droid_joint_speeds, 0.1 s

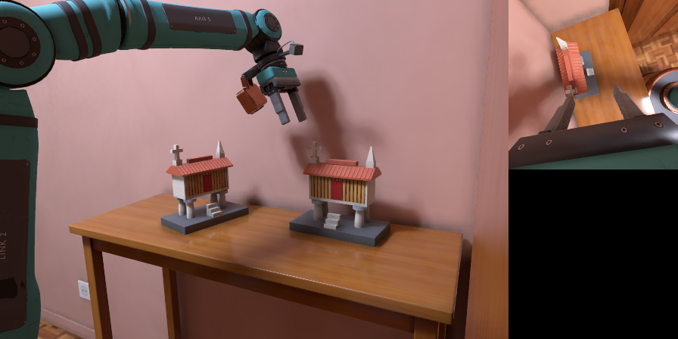R joints -40 4 85 -23 88 -100, 615 344 286, 30 -26 -92, -65 -76 0, 70. Camera 448 -567 349, 7 98 -20, 100 -8 -4

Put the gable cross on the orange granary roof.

done
